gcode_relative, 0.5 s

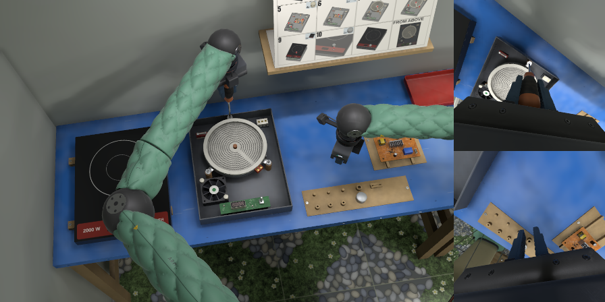R 656 -121 117, 0 0 -100, 75 -66 0, 17. L 924 149 202, 0 0 -100, 24 -97 0, 29. Base. Camera 105 317 1415, 46 -8 -89, -26 -96 -5

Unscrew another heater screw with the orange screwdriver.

T2 G91 G1 X-0.6 Y1.2 Z0.2 A0.1 B0.2 C27.5 S0.0
